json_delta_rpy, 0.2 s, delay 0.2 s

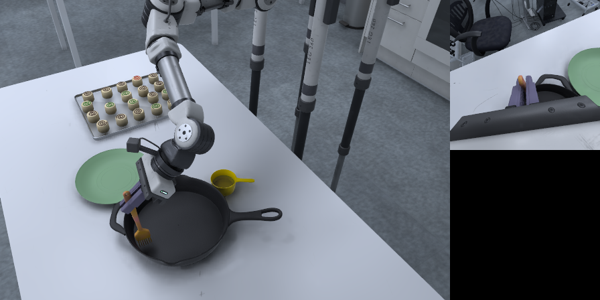R 835 395 914, 72 -13 -68, -18 -98 -1, 6. Base. Camera 923 977 1590, -37 -63 -68, -87 50 0

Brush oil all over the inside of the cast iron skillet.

{"arm": {"rotation": {"roll": -0.1, "pitch": 0.2, "yaw": 0.0}, "grip": 0.00}}
